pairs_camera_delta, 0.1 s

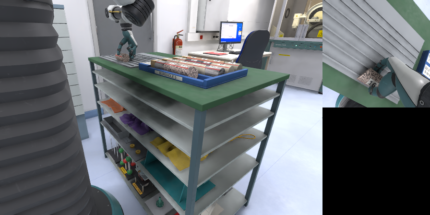R -217 -298 996, -44 90 5, 67 29 69, 48, tips 14 14 125, 24 78 126, 6 76 124, -10 42 56, -22 42 51. Base. Camera 1060, 1 -91 -41

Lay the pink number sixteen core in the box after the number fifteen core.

position x=+0 y=+1 z=+0 rotation rx=+0.0 ry=+0.0 rz=+0.1 grip=+12 thumb thumb_x=+1 thumb_y=-4 thumb_z=-1 index index_x=+0 index_y=+5 index_z=+0 middle middle_x=+0 middle_y=+11 middle_z=+1 ring ring_x=+0 ring_y=-2 ring_z=+5 little little_x=+0 little_y=-1 little_z=+3 | base forward=+0 left=+0 turn_left=+0.0
